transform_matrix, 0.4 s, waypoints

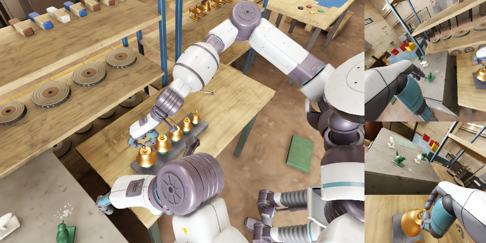R 754 100 195, -1 1 -100, 87 50 0, 0, tips 24 47 133, 27 74 135, 9 56 79. L 594 399 437, 0 -1 -100, -97 -24 0, 119, tips 21 14 152, 30 -130 154, 6 -130 154. Base. Camera 445 544 992, 20 -61 -77, -94 -34 3
right matrix: -0.500 0.866 -0.009 0.754 0.866 0.500 0.008 0.100 0.011 -0.004 -1.000 0.195; gripper: 0.000; thumb: 0.024 0.047 0.133; index: 0.027 0.074 0.135; middle: 0.009 0.056 0.079
left matrix: 0.243 -0.970 0.003 0.594 -0.970 -0.244 -0.008 0.399 0.008 -0.001 -1.000 0.437; gripper: 0.119; thumb: 0.021 0.014 0.152; index: 0.030 -0.130 0.154; middle: 0.006 -0.130 0.154
base: 0.000 0.000 0.000

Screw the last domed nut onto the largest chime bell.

right matrix: -0.500 0.866 -0.009 0.754 0.866 0.500 0.008 0.098 0.011 -0.004 -1.000 0.191; thumb: 0.025 0.051 0.131; index: 0.028 0.070 0.133
left matrix: 0.244 -0.970 0.003 0.593 -0.970 -0.244 -0.008 0.399 0.008 -0.001 -1.000 0.437
